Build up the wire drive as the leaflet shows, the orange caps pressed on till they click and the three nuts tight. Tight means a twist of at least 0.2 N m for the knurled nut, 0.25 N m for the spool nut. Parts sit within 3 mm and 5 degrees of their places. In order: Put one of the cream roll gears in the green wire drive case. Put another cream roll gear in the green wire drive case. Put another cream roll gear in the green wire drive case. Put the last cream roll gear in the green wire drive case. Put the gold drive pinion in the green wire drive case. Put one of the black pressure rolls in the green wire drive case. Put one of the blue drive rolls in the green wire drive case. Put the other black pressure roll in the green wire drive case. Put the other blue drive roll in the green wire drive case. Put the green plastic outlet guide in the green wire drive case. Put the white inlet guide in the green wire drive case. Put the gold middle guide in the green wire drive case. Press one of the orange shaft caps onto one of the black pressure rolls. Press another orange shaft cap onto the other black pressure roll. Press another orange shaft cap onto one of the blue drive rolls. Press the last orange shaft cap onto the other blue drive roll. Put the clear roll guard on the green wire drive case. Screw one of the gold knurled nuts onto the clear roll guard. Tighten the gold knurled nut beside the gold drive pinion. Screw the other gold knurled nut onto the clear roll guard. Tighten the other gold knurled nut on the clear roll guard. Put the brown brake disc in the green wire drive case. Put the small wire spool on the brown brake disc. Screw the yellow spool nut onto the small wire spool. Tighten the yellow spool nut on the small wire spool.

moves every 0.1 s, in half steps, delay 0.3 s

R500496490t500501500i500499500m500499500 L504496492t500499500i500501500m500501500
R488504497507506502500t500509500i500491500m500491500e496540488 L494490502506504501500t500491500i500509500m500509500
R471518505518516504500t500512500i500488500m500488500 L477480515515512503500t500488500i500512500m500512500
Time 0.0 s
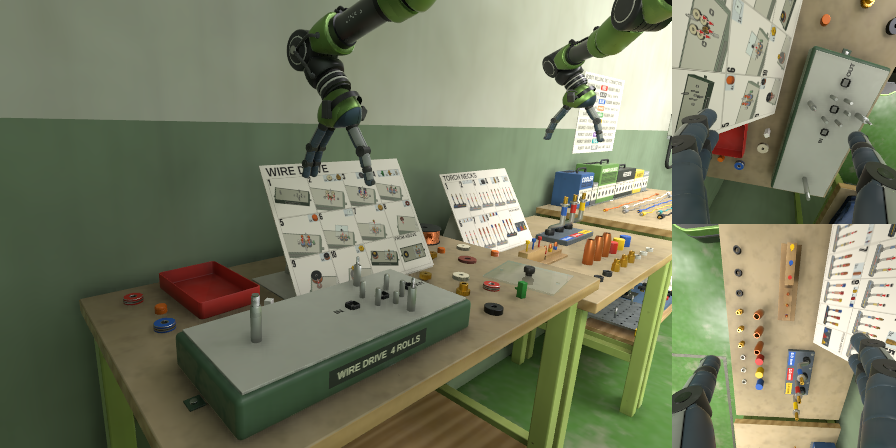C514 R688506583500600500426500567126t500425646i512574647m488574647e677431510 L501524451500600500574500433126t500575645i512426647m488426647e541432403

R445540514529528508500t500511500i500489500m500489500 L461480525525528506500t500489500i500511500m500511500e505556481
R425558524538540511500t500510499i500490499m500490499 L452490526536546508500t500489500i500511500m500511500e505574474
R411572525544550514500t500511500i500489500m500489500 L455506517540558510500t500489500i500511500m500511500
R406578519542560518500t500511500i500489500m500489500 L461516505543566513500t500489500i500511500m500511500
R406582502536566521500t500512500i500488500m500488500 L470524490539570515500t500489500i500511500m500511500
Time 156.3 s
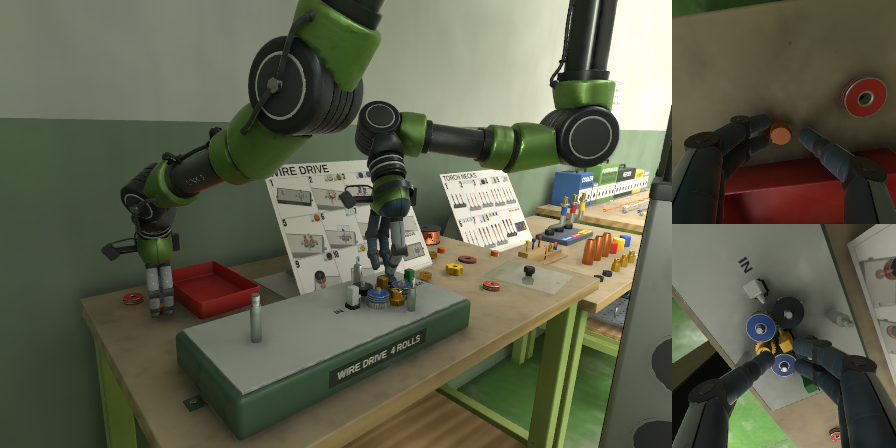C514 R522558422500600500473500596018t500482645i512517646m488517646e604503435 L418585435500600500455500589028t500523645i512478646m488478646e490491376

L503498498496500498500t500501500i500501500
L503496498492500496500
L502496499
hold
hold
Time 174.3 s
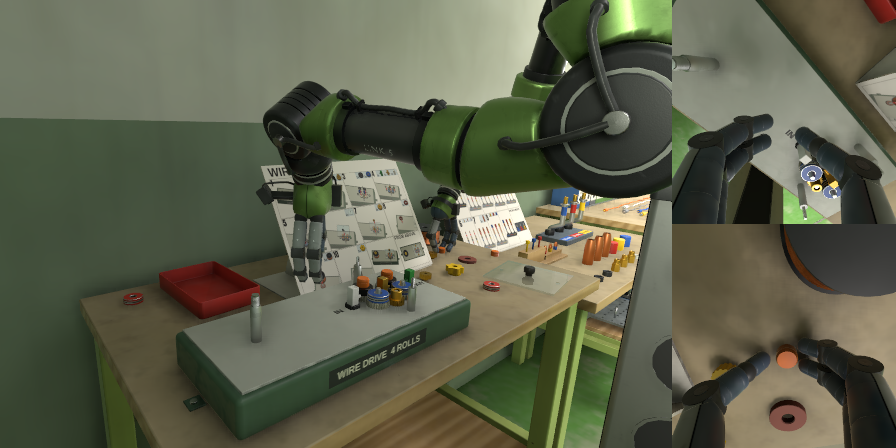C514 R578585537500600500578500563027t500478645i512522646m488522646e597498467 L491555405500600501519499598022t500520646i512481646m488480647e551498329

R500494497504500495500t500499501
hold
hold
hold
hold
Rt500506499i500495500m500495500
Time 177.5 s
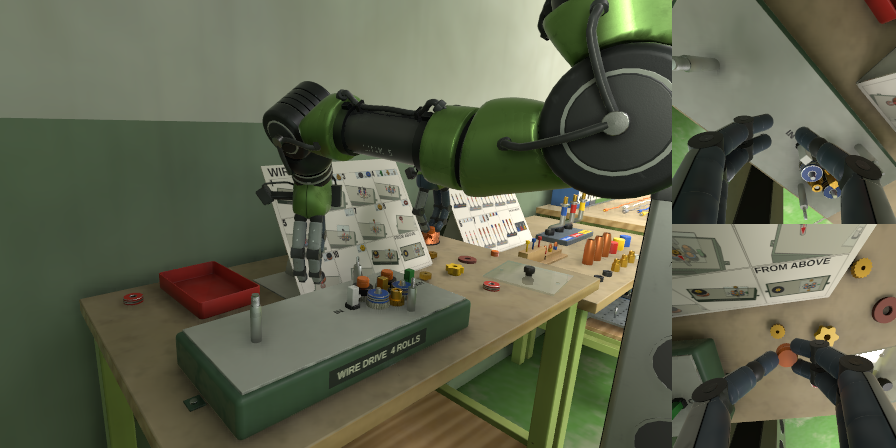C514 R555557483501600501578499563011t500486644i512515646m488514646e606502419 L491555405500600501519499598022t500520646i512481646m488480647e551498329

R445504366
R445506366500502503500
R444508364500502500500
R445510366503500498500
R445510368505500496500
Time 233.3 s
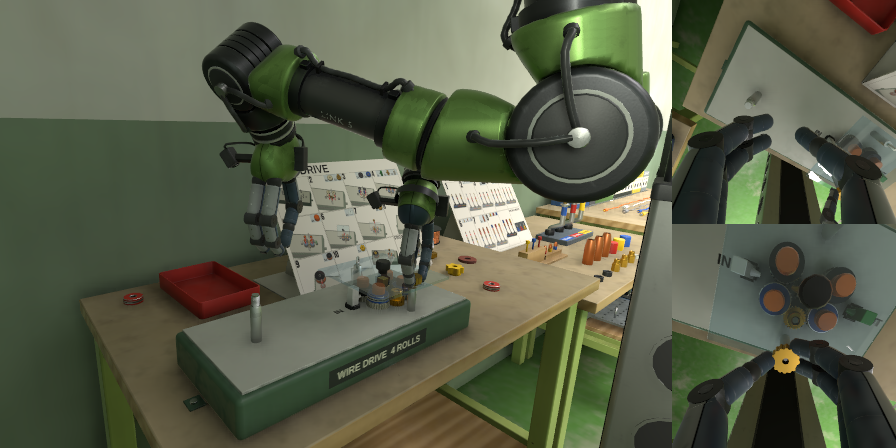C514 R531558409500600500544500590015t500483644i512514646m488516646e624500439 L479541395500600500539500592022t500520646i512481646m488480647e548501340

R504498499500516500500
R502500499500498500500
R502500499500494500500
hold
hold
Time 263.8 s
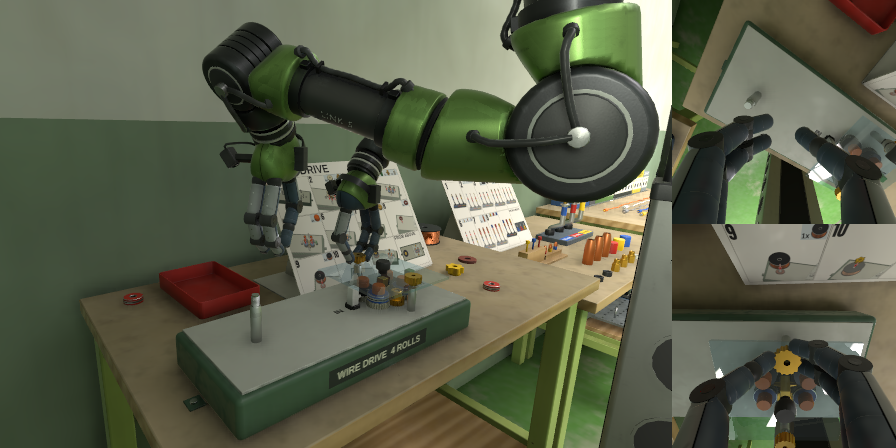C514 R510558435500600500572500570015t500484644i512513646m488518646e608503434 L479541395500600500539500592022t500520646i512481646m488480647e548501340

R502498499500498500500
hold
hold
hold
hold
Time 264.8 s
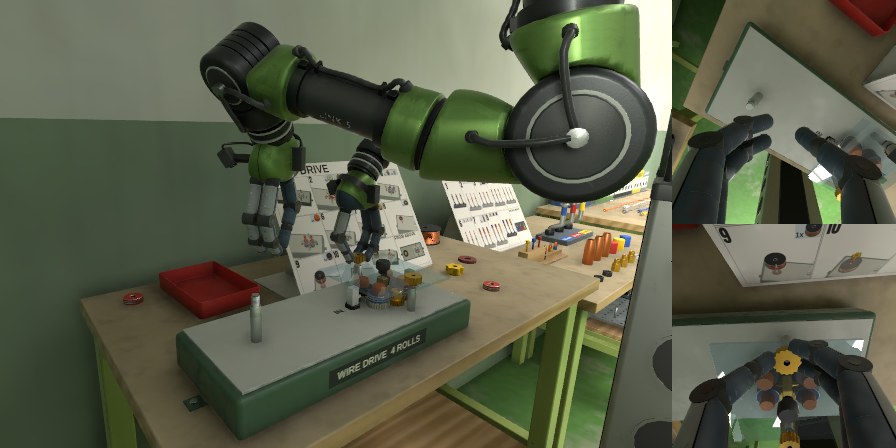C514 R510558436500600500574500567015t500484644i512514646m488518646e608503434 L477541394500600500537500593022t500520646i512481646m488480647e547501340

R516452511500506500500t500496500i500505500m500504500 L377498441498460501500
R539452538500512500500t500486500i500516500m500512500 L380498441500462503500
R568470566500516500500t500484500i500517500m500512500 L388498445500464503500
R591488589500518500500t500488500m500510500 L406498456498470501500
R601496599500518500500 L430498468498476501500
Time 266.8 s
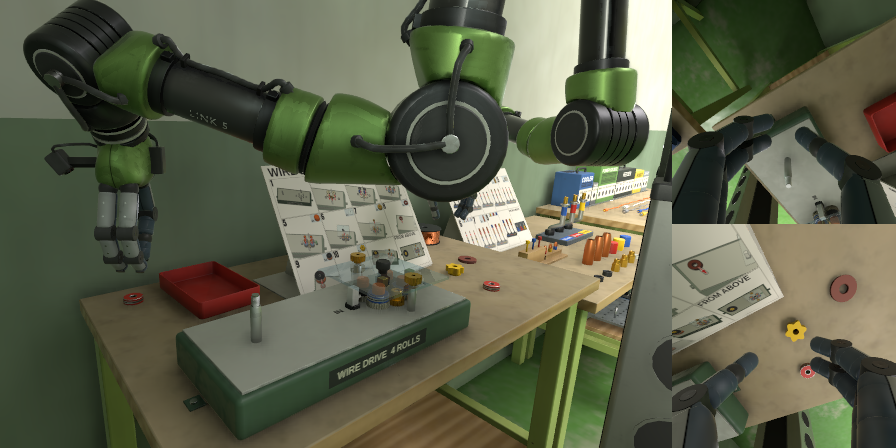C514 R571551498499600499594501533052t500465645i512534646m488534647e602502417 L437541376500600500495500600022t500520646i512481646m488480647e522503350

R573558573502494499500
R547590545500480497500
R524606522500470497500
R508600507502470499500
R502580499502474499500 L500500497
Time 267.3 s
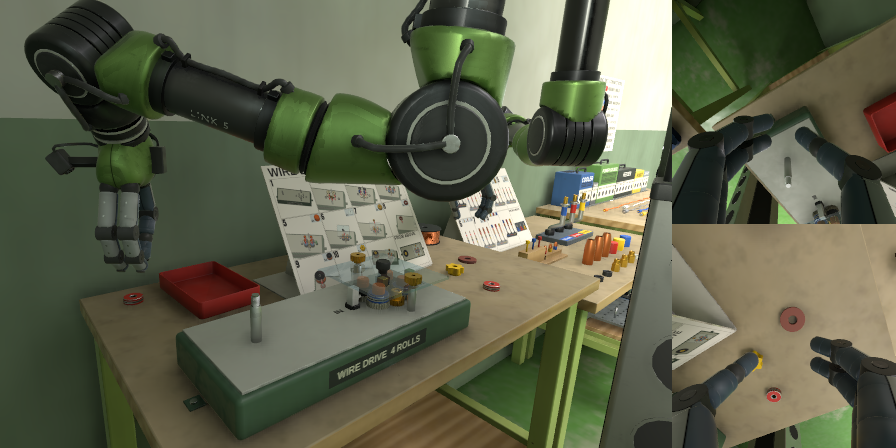C514 R590557516499600500596501528052t500465645i512534646m488534647e599503434 L437541376500600500495500600022t500520646i512481646m488480647e522503350

R502548499502484499500
R500522497
hold
hold
hold
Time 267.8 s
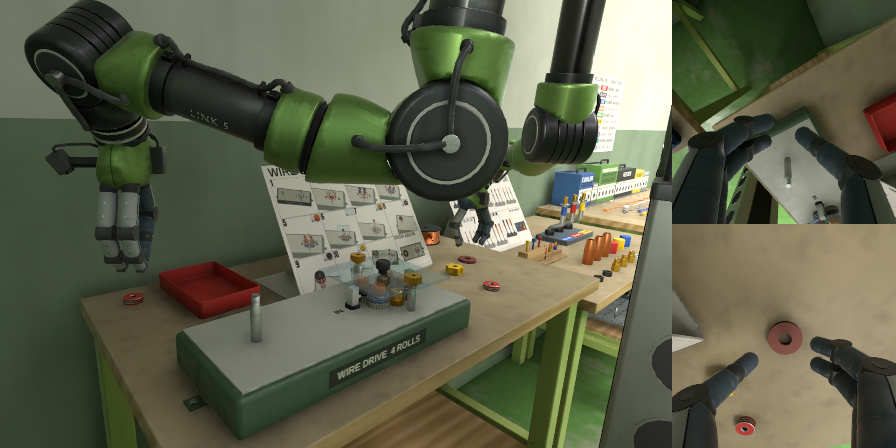C514 R591574518500600500590500544052t500465645i512534646m488534647e599503441 L437541376500600500495500600022t500520646i512481646m488480647e522503350

R502500499
hold
R502512499
R500532500
R498548501501498502500
R498552501
R500544500
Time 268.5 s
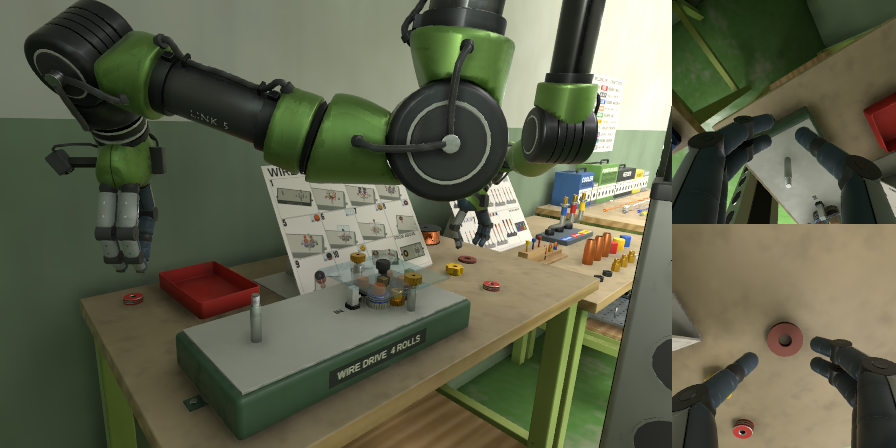C514 R591576518500600500590500544052t500465645i512534646m488534647e599503442 L437541376500600500495500600022t500520646i512481646m488480647e522503350

R500534500
R502522499
hold
hold
hold
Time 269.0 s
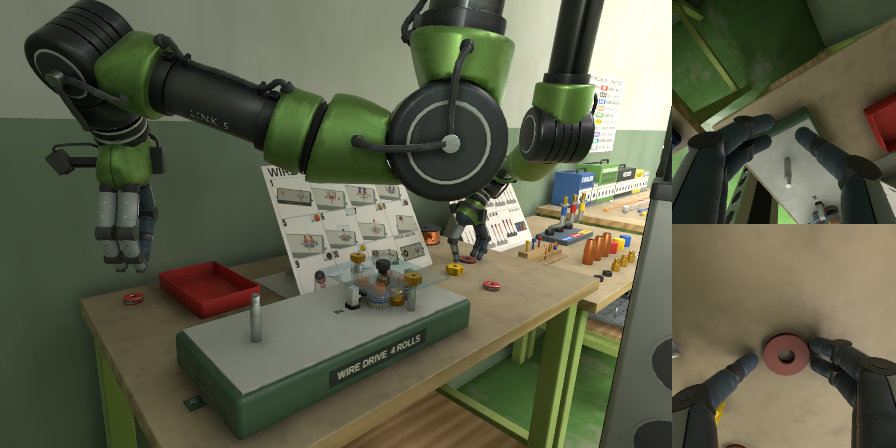C514 R591585519500600500589500545052t500465645i512534646m488534646e600503444 L437541376500600500495500600022t500520646i512481646m488480647e522503350

R500508497498500501500t500499501
Ri500500501m500501501
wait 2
R500506497m500502501
Rt500498500
hold
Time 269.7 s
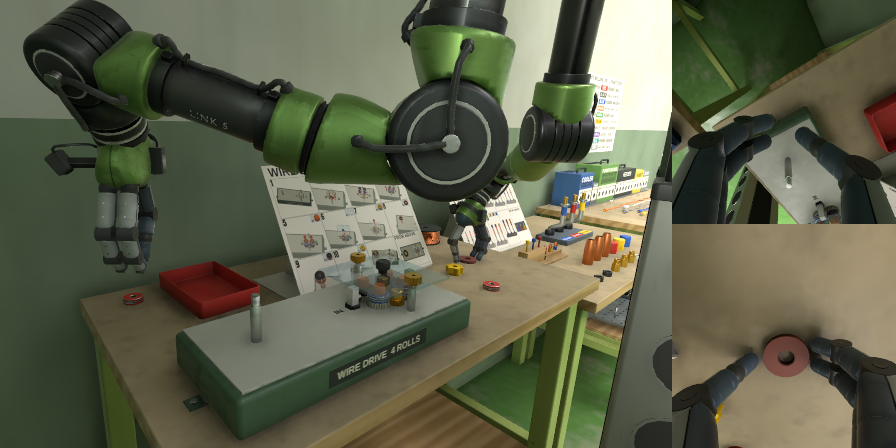C514 R591585519500600500589500545051t500465646i512534647m488534646e600503445 L437541376500600500495500600022t500520646i512481646m488480647e522503350

hold
Rt500505500i500495500m500495500
Rt500505500
hold
Rt500505500i500495500m500495500
Rt500505500i500495500m500495500
Rt500505500i500495500m500495500
Rt500505500i500495500m500495500
Rt500501500i500495500m500499500
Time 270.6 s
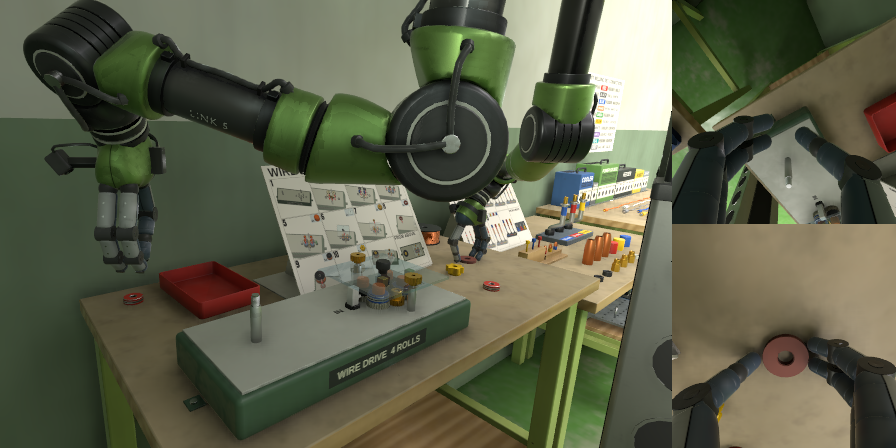C514 R591585519500600500589500545047t500468646i512531647m488532647e600503445 L437541376500600500495500600022t500520646i512481646m488480647e522503350

Rt500502500i500499500
Rt500505499i500497499m500496499
R500494493
R495474486500502500500
R483444475500504500500
R472416463500506500500
R461398452500506500500
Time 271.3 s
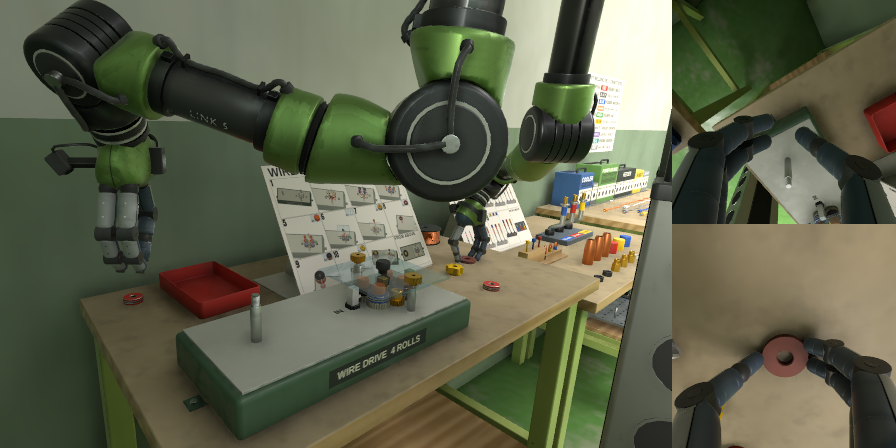C514 R591585518500600500589500545041t500471646i512528647m488530646e600503445 L437541376500600500495500600022t500520646i512481646m488480647e522503350

R455388444500508500500
R446392433500508500500
R438404422498508501500
R428420412
R422436404
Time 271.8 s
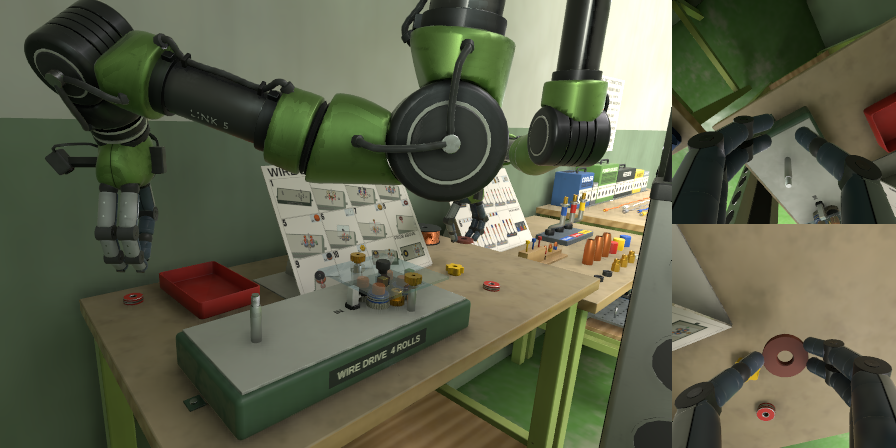C514 R584567510500600501591500541041t500471646i512528646m488530646e599503433 L437541376500600500495500600022t500520646i512481646m488480647e522503350

R415450399498494501500
R413462395498480501500
R412472394500466503500
R413480393500458503500
R419488401500468503500
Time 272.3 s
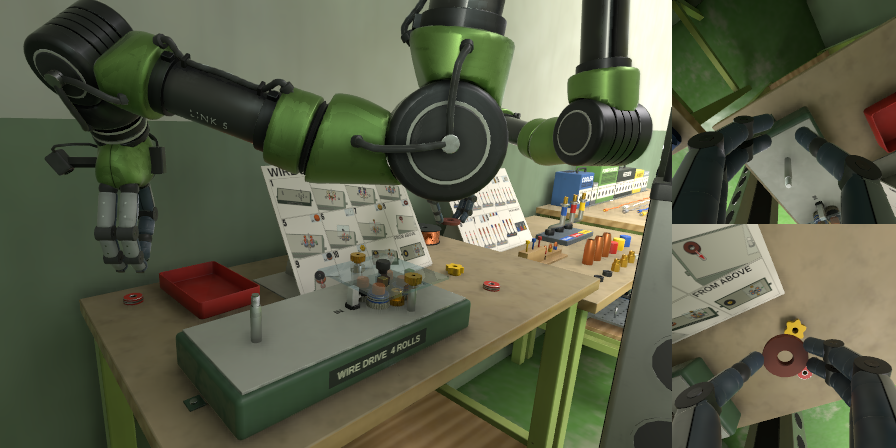C514 R568552492500600500591500540041t500471646i512528646m488530646e602501416 L437541376500600500495500600022t500520646i512481646m488480647e522503350

R434492417498492501500
R446496433498514501500
R452496441500528503500
R447498434500524503500
R434498420
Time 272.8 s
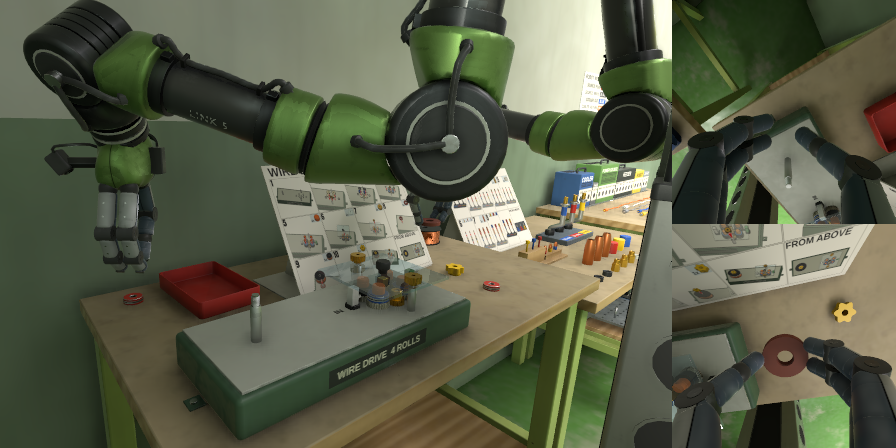C514 R551548472500600500583499556041t500471646i512528646m488530646e614499412 L437541376500600500495500600022t500520646i512481646m488480647e522503350

R420500405498502501500
R413500395498496501500
R410500392500494503500
R409498391500494503500
R409498391500494503500
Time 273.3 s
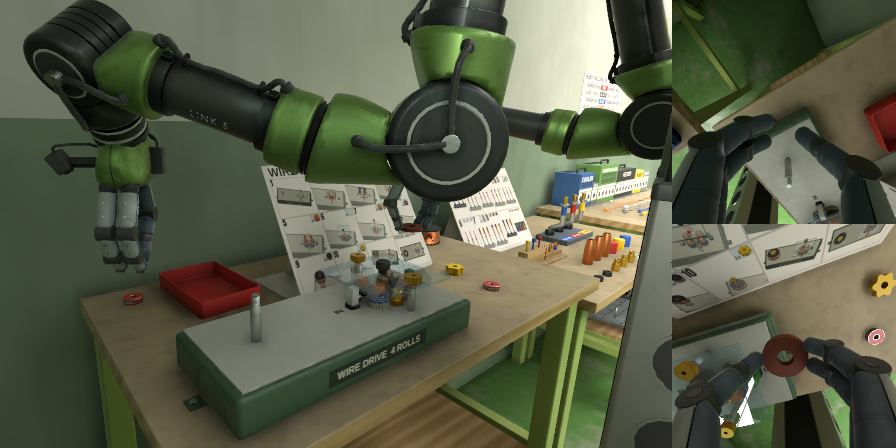C514 R537548457501600500589499546041t500471646i512528646m488530646e624498417 L437541376500600500495500600022t500520646i512481646m488480647e522503350

R408498392498492501500
R409498391498492501500
R409498391498492501500
R409498391498492501500
R409498391498492501500
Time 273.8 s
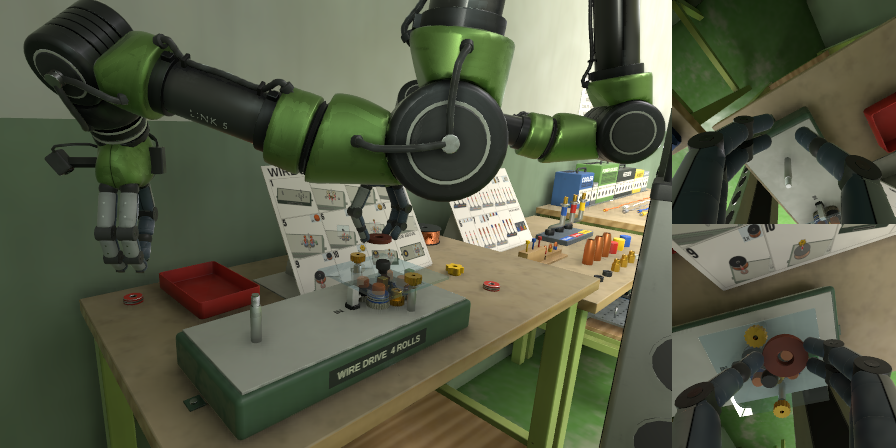C514 R518548435500600501586499550041t500471646i512528646m488530646e620501432 L437541376500600500495500600022t500520646i512481646m488480647e522503350

R409500391498492501500
R409500391500492503500
R410500392
R410500392498496501500
R412502394498496501500
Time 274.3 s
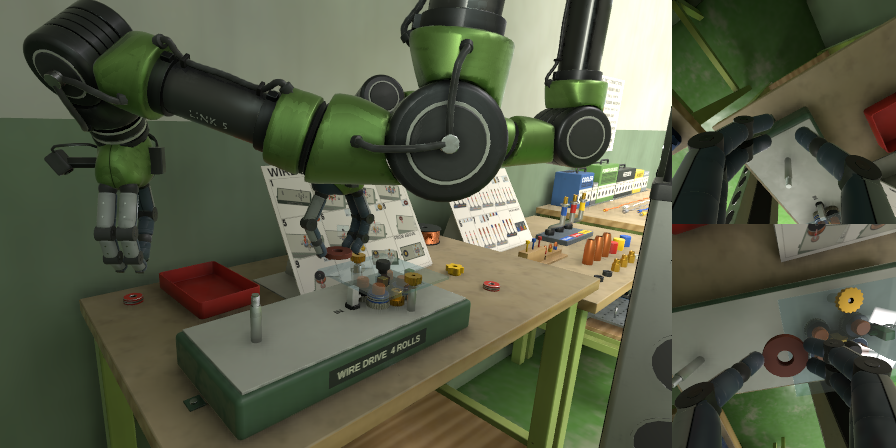C514 R498548413500600500583499555041t500471646i512528646m488530646e600503435 L437541376500600500495500600022t500520646i512481646m488480647e522503350

R415504399
R425506411
R441510429498498501500
R461510452
R481506475
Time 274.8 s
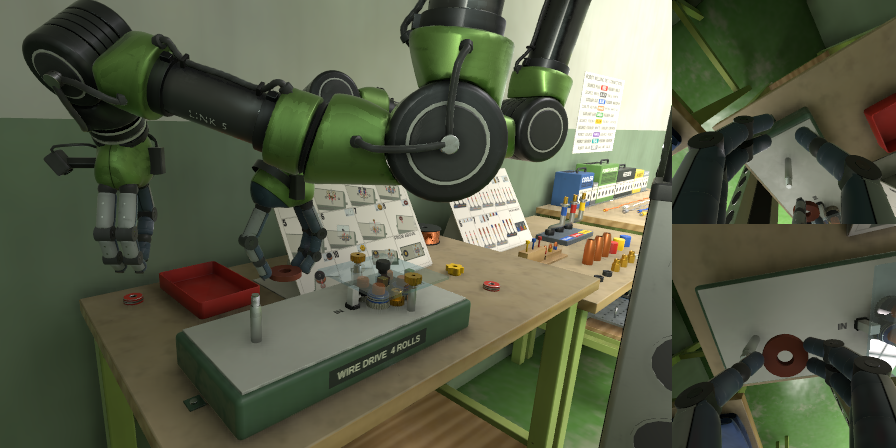C514 R479549391500600500582500558041t500471646i512528646m488530646e578501428 L437541376500600500495500600022t500520646i512481646m488480647e522503350

hold
hold
hold
R503498500
hold
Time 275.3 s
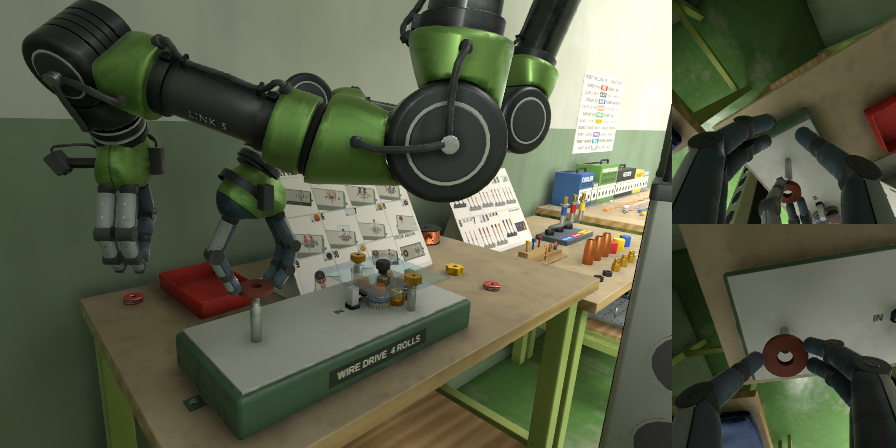C514 R472551383500600500581500558041t500471646i512528646m488530646e568497423 L437541376500600500495500600022t500520646i512481646m488480647e522503350

R501502502
R501504504501498502500
R501508504
R502510503
R503514500
R503514500
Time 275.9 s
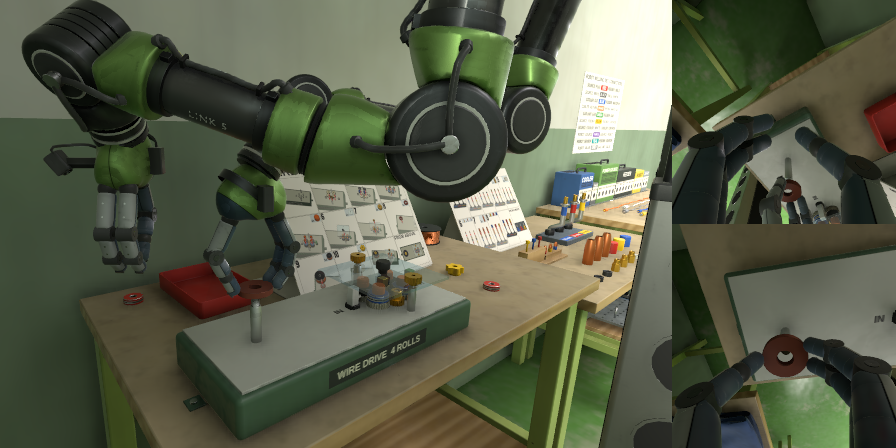C514 R472552383500600500581500559041t500471646i512528646m488530646e568497424 L437541376500600500495500600022t500520646i512481646m488480647e522503350

R503510500
hold
hold
hold
hold
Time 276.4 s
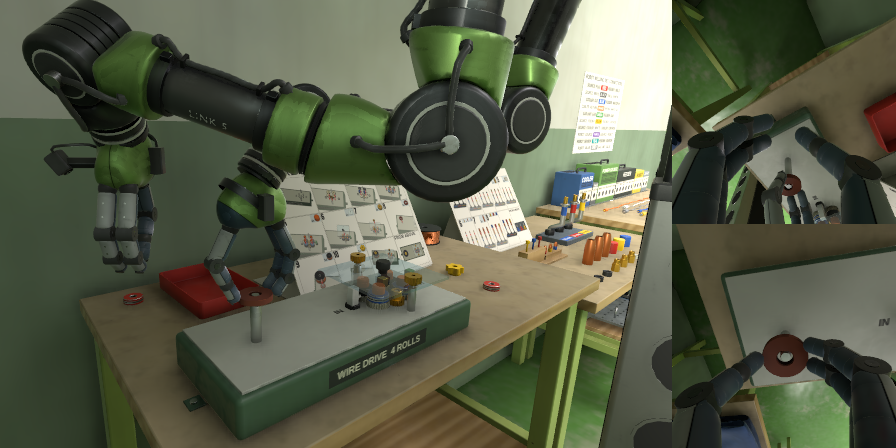C514 R472554383499600500581500559041t500471646i512528646m488530646e568497424 L437541376500600500495500600022t500520646i512481646m488480647e522503350

hold
R504516499502502499500
R504534499
R504550499
R503556500
R503556500
R503550500
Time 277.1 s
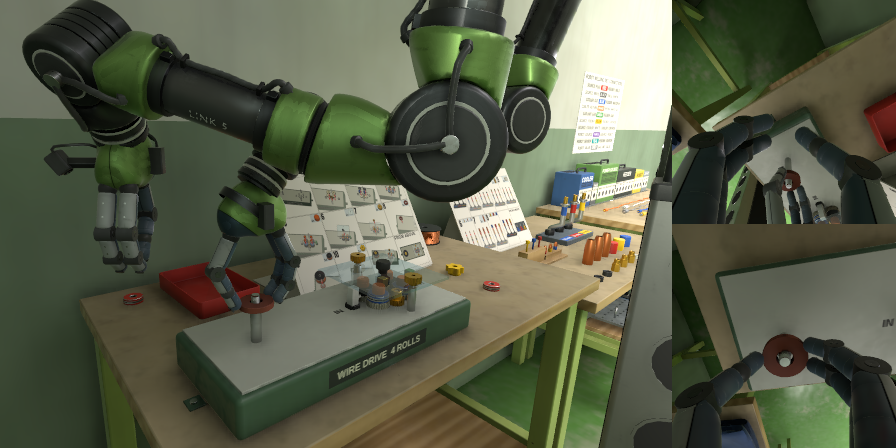C514 R472558383500600501581499558041t500471646i512528646m488530646e568497423 L437541376500600500495500600022t500520646i512481646m488480647e522503350

R503540500
R503528500
R503516500
hold
hold
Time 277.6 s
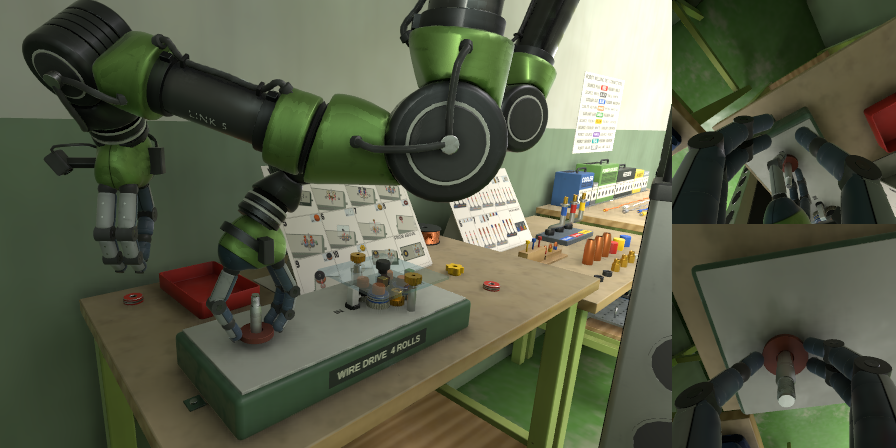C514 R472568383500600501581499558041t500471646i512528646m488530646e566497423 L437541376500600500495500600022t500520646i512481646m488480647e522503350

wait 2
Rt500503499m500497500
R504498502t500501500i500499500m500499500
Rt500499500i500501500m500501500
R503492500t500498500i500502500m500502500
R503470500t500497500i500504500m500504500
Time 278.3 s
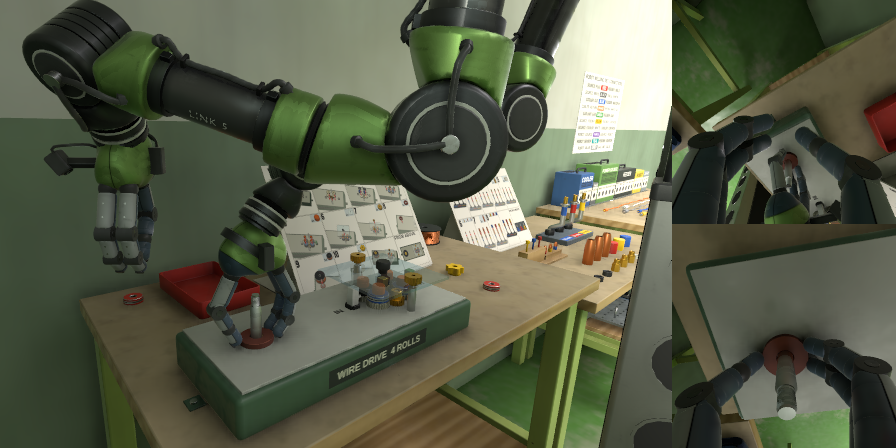C514 R472570383500600501581500558041t500471646i512528646m488530646e566497423 L437541376500600500495500600022t500520646i512481646m488480647e522503350

R502446499t500496500i500505500m500505500
R503426500499500498500t500488500i500512500m500512500
R504420502t500481500i500519500m500519500
R511426517499502498500t500475500i500525500m500525500
R519438538500504500500t500476500i500524500m500522500
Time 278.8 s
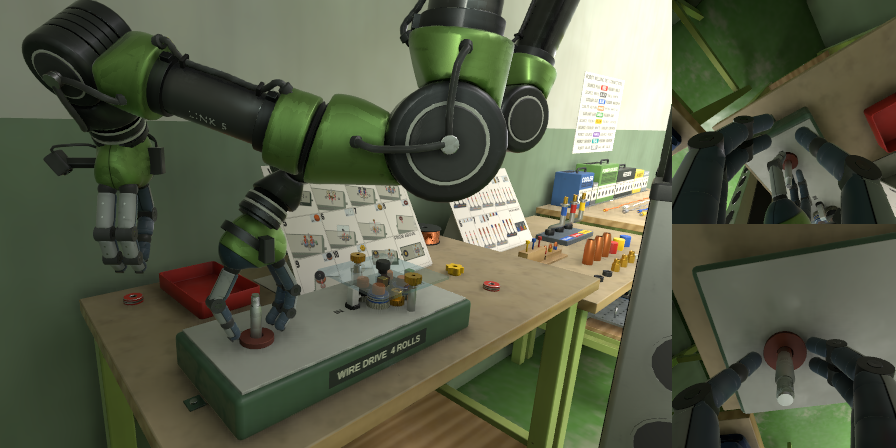C514 R472566384500600501581499558047t500468646i512531647m488533647e567497423 L437541376500600500495500600022t500520646i512481646m488480647e522503350

R533458570500506500500
R547474598500508500500i500509499
R557484615500510500500
R565490621500510500500
R569494621500510500500
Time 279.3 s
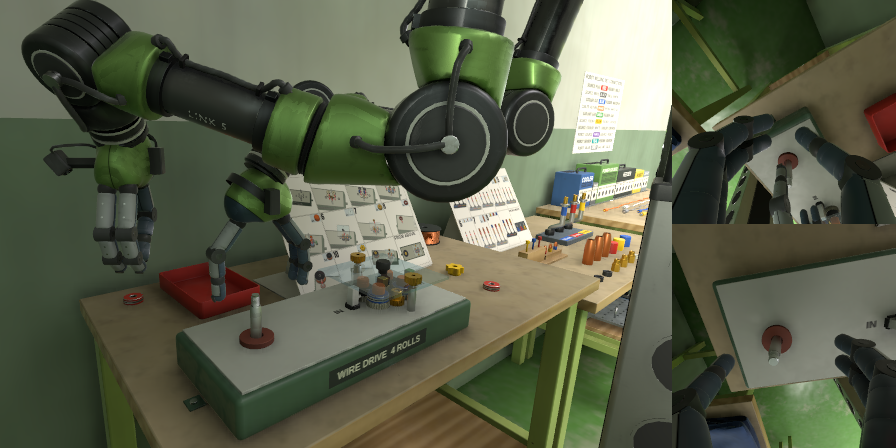C514 R474552389500600500582500557106t500438646i512560647m488561647e571499426 L437541376500600500495500600022t500520646i512481646m488480647e522503350

R574498620500508500500
R579500616502508499500
R582502614502508499500
R585502611502510499500
R586504613502512499500
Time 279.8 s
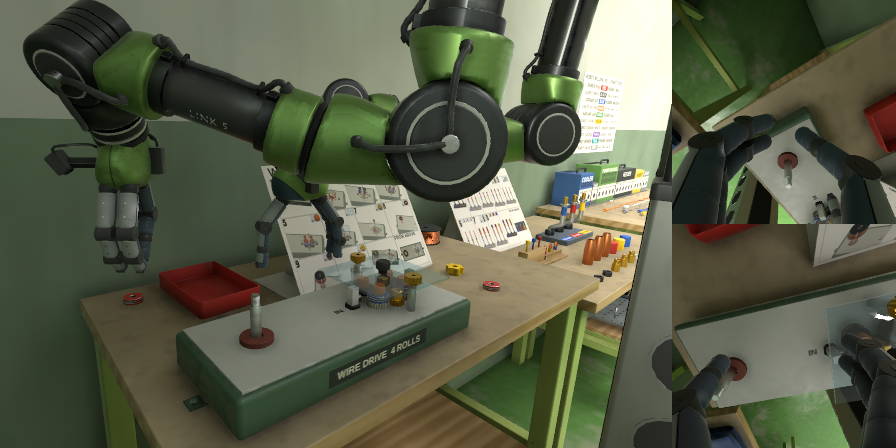C514 R487550413500600499586501551111t500435646i512564646m488563647e588503434 L437541376500600500495500600022t500520646i512481646m488480647e522503350

R586504610502514499500
R588506609502516499500
R590506608502516499500
R590506608502518499500
R590506608502518499500
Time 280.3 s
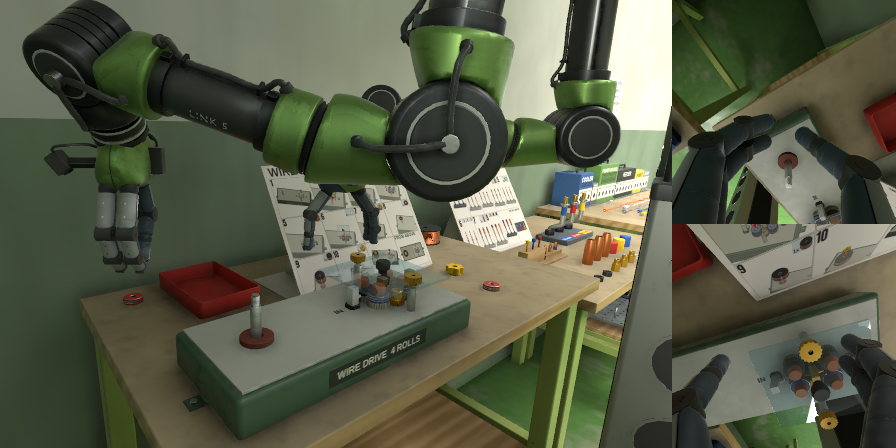C514 R504551436500600499590500545111t500435646i512564646m488563647e605503434 L437541376500600500495500600022t500520646i512481646m488480647e522503350

R590506608502518499500
R590508608502520499500
R588506609502522499500
R588506609502524499500
R588506609502524499500
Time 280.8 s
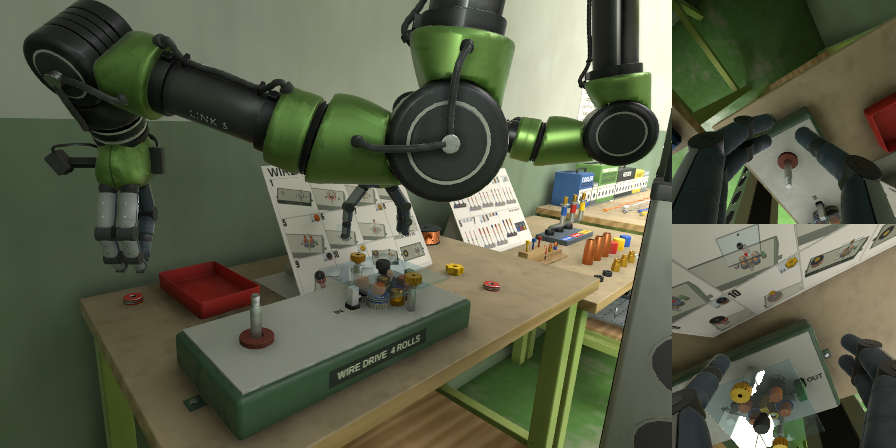C514 R523552459500600499594500533111t500435646i512564646m488563647e616501426 L437541376500600500495500600022t500520646i512481646m488480647e522503350

R590508608502524499500
R590510608502524499500
R591510609502526499500
R591510609502526499500
R592512608502526499500
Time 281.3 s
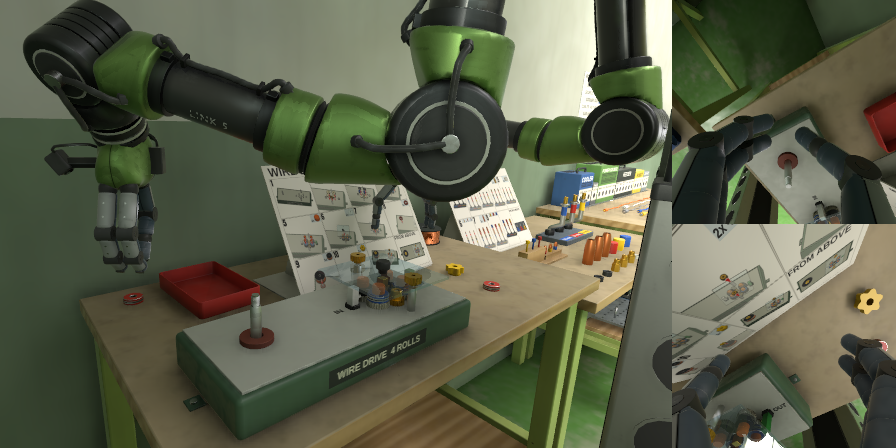C514 R541553481500600499598500517111t500435646i512564646m488563647e613501418 L437541376500600500495500600022t500520646i512481646m488480647e522503350

R592512608503526498500
R588514609500528497500
R582514614500528497500
R568518622500522497500
R553520628502516499500
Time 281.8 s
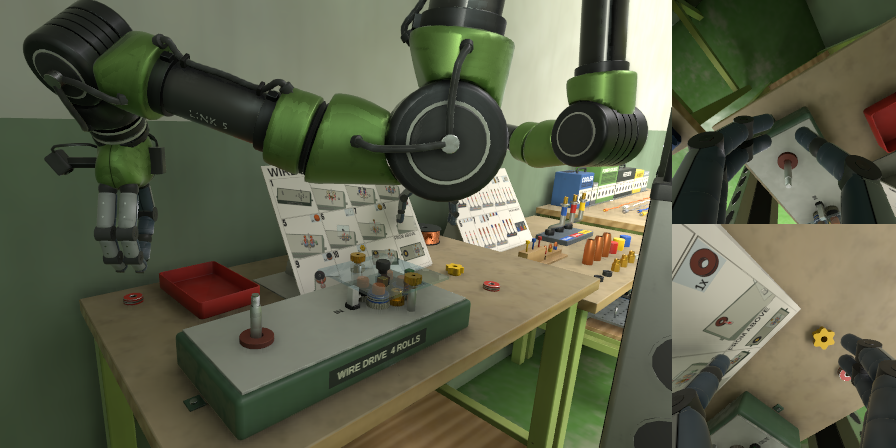C514 R559556503499600499600501499111t500435646i512564646m488563647e603502421 L437541376500600500495500600022t500520646i512481646m488480647e522503350

R529524634503510498500
R513526636502508499500
R500526636502506499500
R495526635502506499500
R493524629502506499500
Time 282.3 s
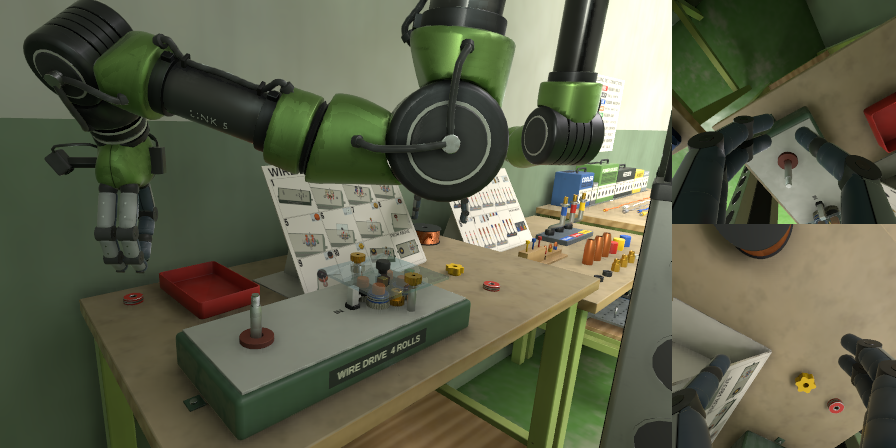C514 R572560528500600499599500484111t500435646i512564646m488563647e598503440 L437541376500600500495500600022t500520646i512481646m488480647e522503350

R493522619
R494518598503504500500
R496514574
R498508544
hold
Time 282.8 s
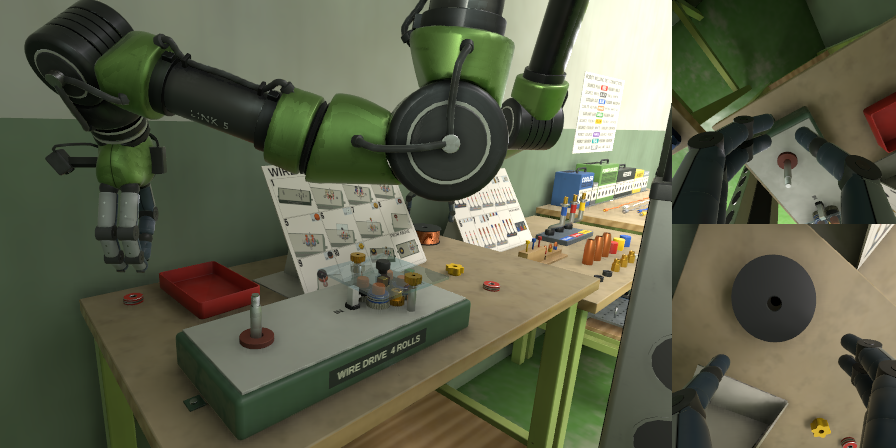C514 R572566556500600499598499480111t500435646i512564646m488563647e596497468 L437541376500600500495500600022t500520646i512481646m488480647e522503350

hold
hold
hold
hold
hold
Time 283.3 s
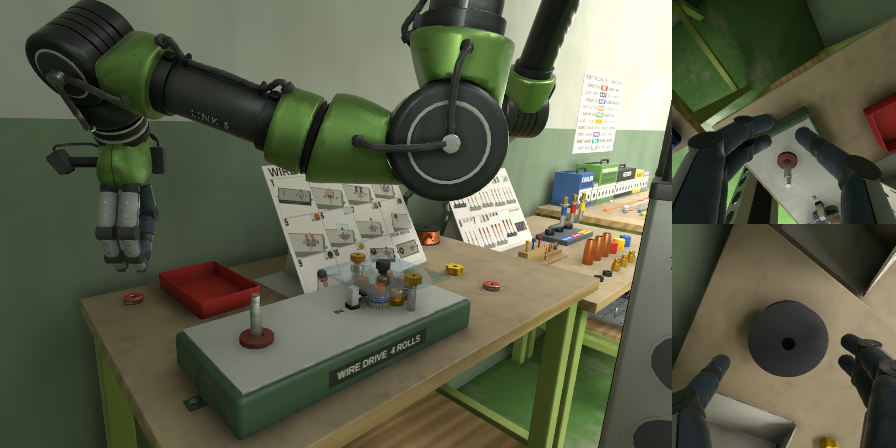C514 R571568566500600500598500479111t500435646i512564646m488563647e595493478 L437541376500600500495500600022t500520646i512481646m488480647e522503350

hold
R500498497
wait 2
R502518496500502500500
R505540496
R506552498
R504550499
R504538499500500500500
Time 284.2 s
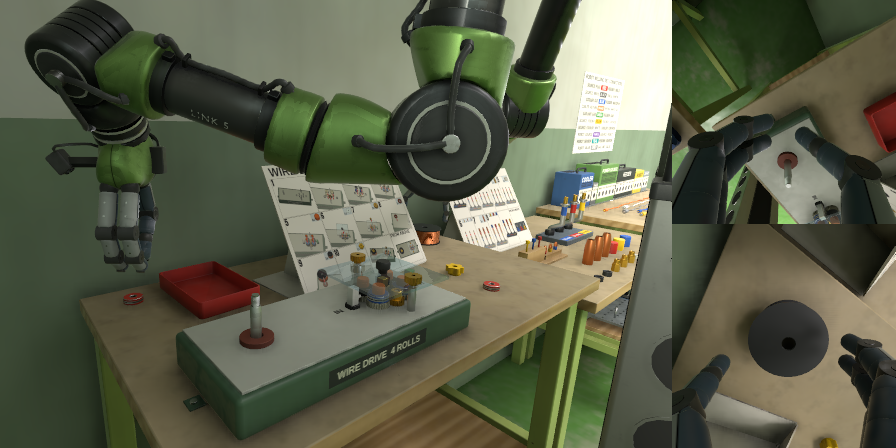C514 R571569566500600500598500479111t500435646i512564646m488563647e595493478 L437541376500600500495500600022t500520646i512481646m488480647e522503350

R502526499
R500514497
hold
R500500497
hold
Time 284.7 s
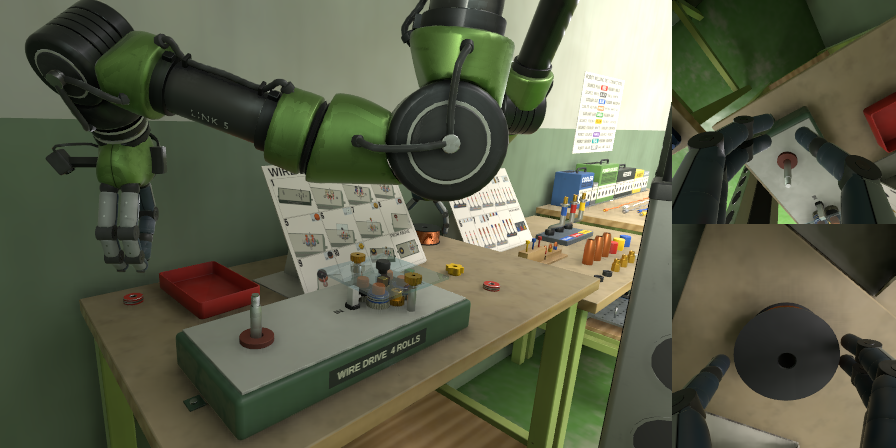C514 R572578566500600500598500478111t500435646i512564646m488563647e595491482 L437541376500600500495500600022t500520646i512481646m488480647e522503350

hold
Rt500504499i500494500m500496499
hold
Rt500504500i500494501m500496500
Rt500505500i500494500m500495500
Rt500506500i500494500m500494500
Ri500501500
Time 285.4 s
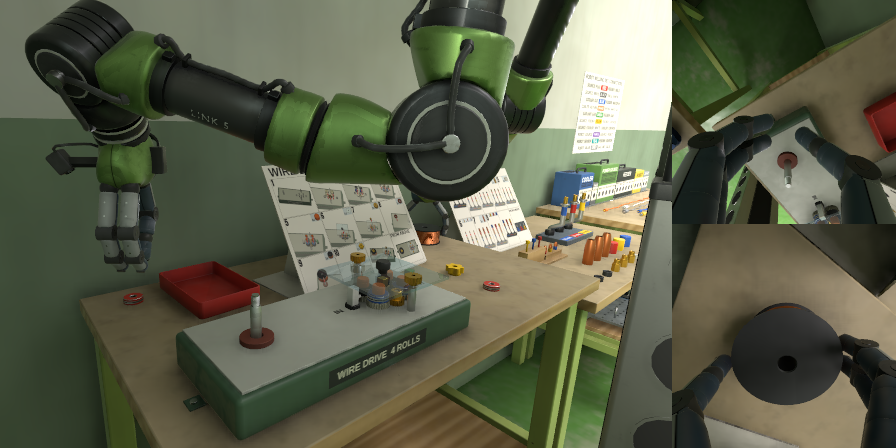C514 R572579566500600500598500478103t500439645i512559646m488559646e595491482 L437541376500600500495500600022t500520646i512481646m488480647e522503350

Rt500505500i500501500m500501500
Rt500506500m500501500
Rt500505501i500495501m500495501
Rt500514500i500487501m500484501
Rt500523499i500478501m500476500
Rt500527498i500476500m500474500
